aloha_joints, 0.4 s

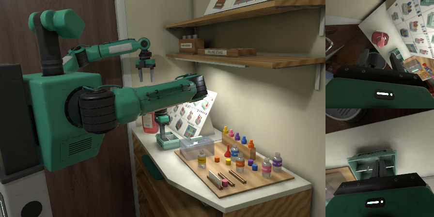R joints 92 8 -107 81 -86 74 98, 603 46 848, 0 -1 -100, 44 90 -1, 2. L joints 114 34 -103 72 109 -96 -124, 699 253 1128, 1 -1 -100, 33 -94 1, 64. Torso joints 595. Base. Camera -316 -936 1347, 67 70 -25, 71 -70 -6
[1.991, 0.590, -1.804, 1.250, 1.896, -1.675, -2.165, 0.58, 1.601, 0.134, -1.869, 1.408, -1.503, 1.295, 1.711, 0.02, 0.595, 0.000, 0.000, 0.000]

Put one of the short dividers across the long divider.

[1.991, 0.590, -1.804, 1.249, 1.896, -1.675, -2.166, 0.58, 1.586, 0.130, -1.876, 1.397, -1.513, 1.284, 1.709, 0.00, 0.595, 0.000, 0.000, 0.000]
